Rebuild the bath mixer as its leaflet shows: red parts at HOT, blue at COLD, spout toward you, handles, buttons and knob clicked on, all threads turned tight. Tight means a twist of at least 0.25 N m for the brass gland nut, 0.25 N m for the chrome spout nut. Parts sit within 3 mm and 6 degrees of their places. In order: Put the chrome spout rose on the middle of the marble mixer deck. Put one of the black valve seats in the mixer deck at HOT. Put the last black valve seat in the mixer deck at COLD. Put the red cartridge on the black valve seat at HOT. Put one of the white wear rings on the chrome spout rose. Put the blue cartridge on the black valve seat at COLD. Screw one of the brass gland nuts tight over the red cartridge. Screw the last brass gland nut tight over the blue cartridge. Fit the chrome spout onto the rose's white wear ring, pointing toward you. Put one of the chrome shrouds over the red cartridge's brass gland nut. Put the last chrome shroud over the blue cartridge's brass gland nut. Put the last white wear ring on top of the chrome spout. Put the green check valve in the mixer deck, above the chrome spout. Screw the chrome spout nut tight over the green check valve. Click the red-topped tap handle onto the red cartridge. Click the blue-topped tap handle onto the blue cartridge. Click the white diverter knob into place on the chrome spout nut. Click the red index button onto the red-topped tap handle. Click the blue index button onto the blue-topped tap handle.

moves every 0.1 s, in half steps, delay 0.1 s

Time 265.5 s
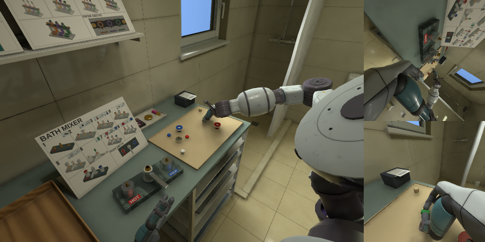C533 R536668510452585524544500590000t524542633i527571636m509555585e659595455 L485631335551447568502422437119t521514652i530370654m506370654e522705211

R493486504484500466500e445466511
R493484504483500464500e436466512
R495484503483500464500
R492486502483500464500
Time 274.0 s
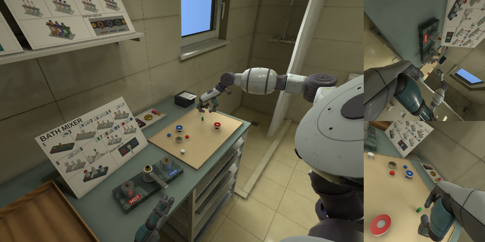C533 R539657512500600501400500507011t524536633i526580635m509554593e660592454 L485631335551447568502422437119t521514652i530370654m506370654e522705211

hold
hold
hold
hold
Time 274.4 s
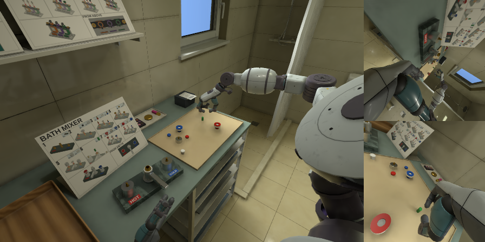C533 R539657512500600500400500507011t524536633i526580635m509554593e660592454 L485631335551447568502422437119t521514652i530370654m506370654e522705211

hold
R495508498
R487516498
R475532495
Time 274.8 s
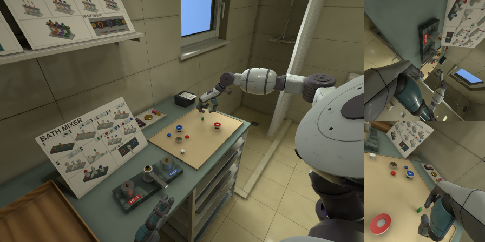C533 R538658512500600500400500507011t524536633i526580635m509554593e659592454 L485631335551447568502422437119t521514652i530370654m506370654e522705211

R468540495
R475544495
R487540498e486504503
R497530499 Le500500500
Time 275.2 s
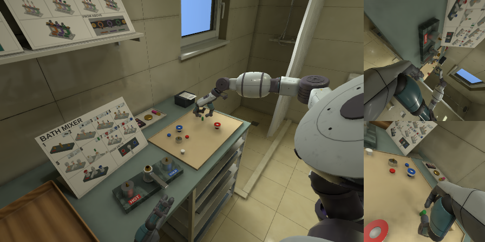C533 R533667511501600500400501507011t524536633i526580635m509554593e655594456 L485631335551447568502422437119t521514652i530370654m506370654e522704211

R500520500
hold
hold
hold
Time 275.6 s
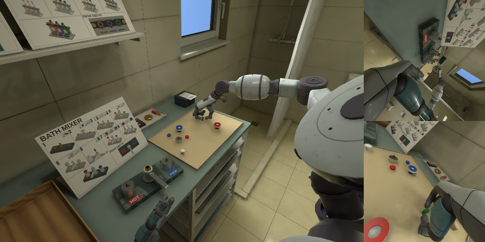C533 R533669511500600500400500507011t524536633i526580635m509554593e654595456 L485631335551447568502422437119t521514652i530370654m506370654e522705211

hold
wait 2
Rt500503500i500497500
Rt500505500i500495500
hold
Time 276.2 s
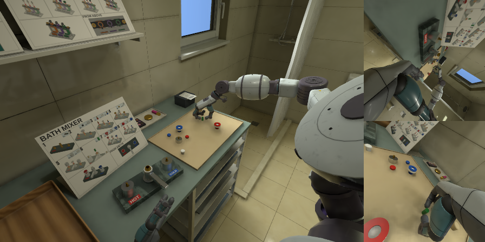C533 R533669511500600500400500507009t524537633i526579635m509554593e654595456 L485631335551447568502422437119t521514652i530370654m506370654e522705211

Ri500495500
Rt500502500i500495500
Rt500502500
Rt500503500i500498500
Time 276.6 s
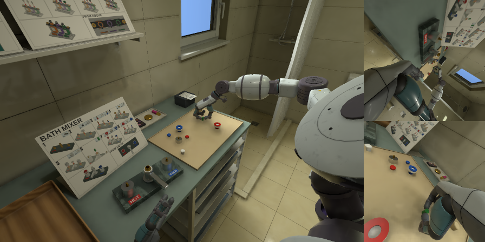C533 R533669511500600500400500507002t524541633i527573635m509554593e654595456 L485631335551447568502422437119t521514652i530370654m506370654e522705211

Rt500500499i500499499m500500499
Rm500500497
Rt501501499i501497499m500499496
Rm500500496
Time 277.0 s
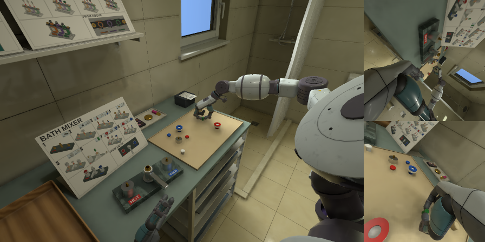C533 R533669511500600500400500507002t524541633i527573635m509554591e654595456 L485631335551447568502422437119t521514652i530370654m506370654e522705211

Rm500500496
Rt500502499
Ri500498499m500500498
hold
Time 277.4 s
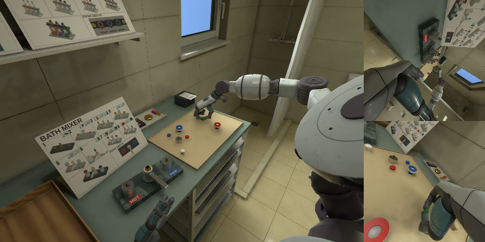C533 R533669511500600500400500507001t524541633i527572635m509554587e654595456 L485631335551447568502422437119t521514652i530370654m506370654e522705211

R500496500m500500499
R500488500e502492499
R499470498e502486499
R497452495e504480498
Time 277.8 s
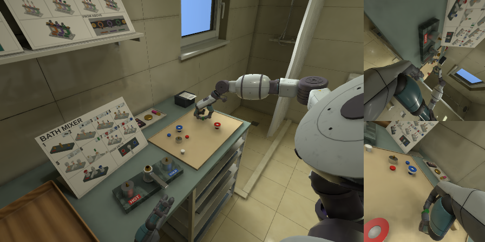C533 R533667511500600500400500507001t524541633i527572635m509554586e655594456 L485631335551447568502422437119t521514652i530370654m506370654e522705211

R490442481e504478498
R477446458e502476499
R461458432
R452472415500498500500
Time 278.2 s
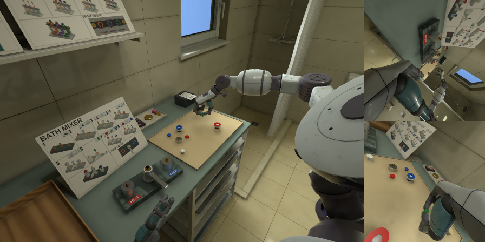C533 R529656503500600501400500507001t524541633i527572635m509554586e655589455 L485631335551447568502422437119t521514652i530370654m506370654e522705211

R446482404e485482501
R445484402e479478502
R445482402497498499500e472478503
R444484400e472482503
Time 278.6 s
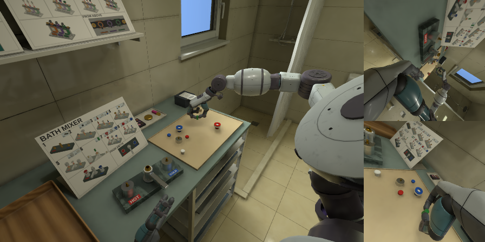C533 R519653486500600501400500507001t524541633i527572635m509554586e652585455 L485631335551447568502422437119t521514652i530370654m506370654e522705211

R444484400500498500500e468480504
R444486400e465476503
R444484400e456474503
R444484400498498501500e449474502
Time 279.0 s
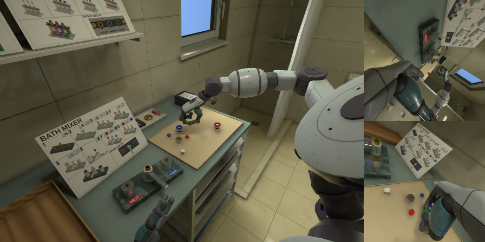C533 R507650466500600501400500506001t524541633i527572635m509554586e644581456 L485631335551447568502422437119t521514652i530370654m506370654e522705211

R445486402e451474501
R445486402e445472500
R445482402e440472498
R444484400500498500500e435472497
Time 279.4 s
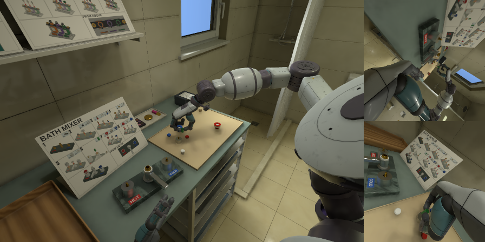C533 R496646446500600500400500505001t524541633i527572635m509554586e632575456 L485631335551447568502422437119t521514652i530370654m506370654e522705211

R444486400e431470494
R444484403e425470491
R445484402498498501500e425470488
R445484402
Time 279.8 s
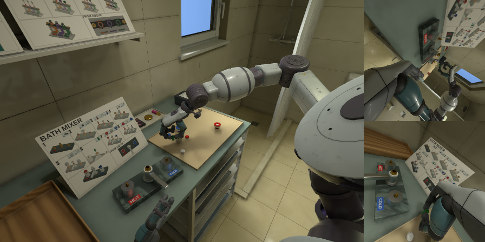C533 R484643426501600500400501504001t524541633i527572635m509554586e617569455 L485631335551447568502422437119t521514652i530370654m506370654e522705211

R444484400501498502500
R444484400e415474477
R446486404e417468472
R448484408
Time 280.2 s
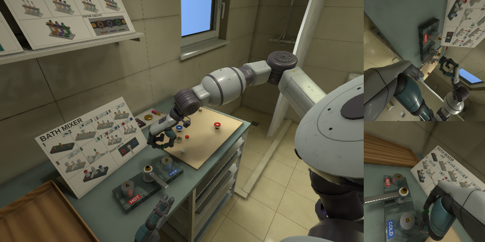C533 R472640406500600500400500503001t524541633i527572635m509554586e599563450 L485631335551447568502422437119t521514652i530370654m506370654e522705211

R456488417498498501500
R464490433e442488477
R475500454
R485512472
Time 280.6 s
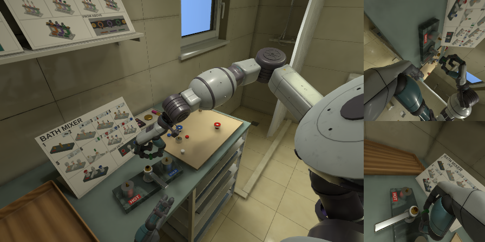C533 R463638390500600500400500502001t524541633i527572635m509554586e587560446 L485631335551447568502422437119t521514652i530370654m506370654e522705211

R493522488
R496522497
R498516501
hold
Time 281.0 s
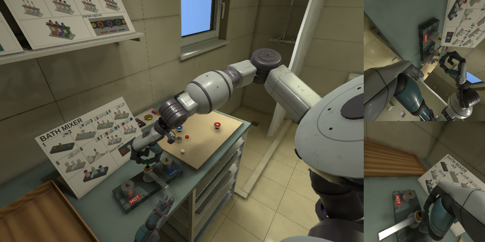C533 R462642388500600499400500502001t524541633i527572635m509554586e585562446 L485631335551447568502422437119t521514652i530370654m506370654e522705211

hold
hold
hold
R500500500502500499500
hold
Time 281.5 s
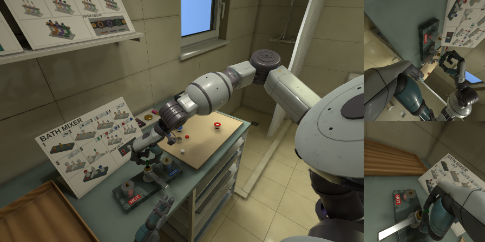C533 R462642388500600500400500502001t524541633i527572635m509554586e584562446 L485631335551447568502422437119t521514652i530370654m506370654e522705211

hold
hold
R500508500
R497516499
R497520499e496504500
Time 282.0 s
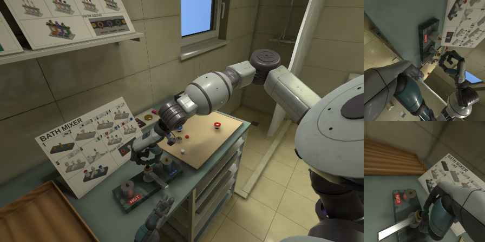C533 R462643388500600500400500502001t524541633i527572635m509554586e584563446 L485631335551447568502422437119t521514652i530370654m506370654e522705211

R499516498
hold
hold
hold
